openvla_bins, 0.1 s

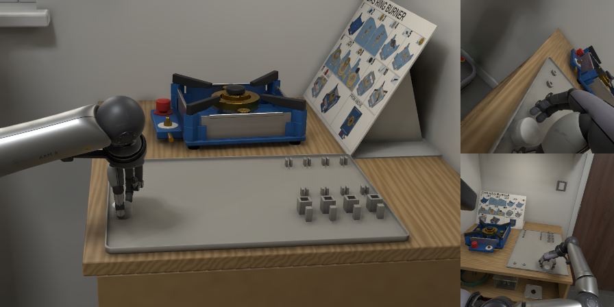R -175 82 1244, -3 93 36, -2 -36 93, 45, tips 12 10 104, 20 68 105, 5 68 105, -8 34 55. Base. Camera 549, 2 -93 -36

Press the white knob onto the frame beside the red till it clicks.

128 129 128 128 128 128 72 128 130 128 128 126 128 128 125 128 128 128 128 128 128 128
